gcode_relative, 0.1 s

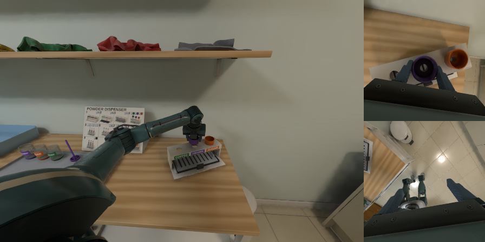R 404 -255 497, 0 0 -100, 0 -100 0, 110. L 611 313 153, 39 18 -91, 43 -90 1, 57. Base. Head 34 27. Camera 105 51 552, 74 50 -45, 56 -83 0

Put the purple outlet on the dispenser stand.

T2 G91 G1 X0.6 Y-0.6 Z-0.3 A0.0 B0.0 C0.0 S54.2
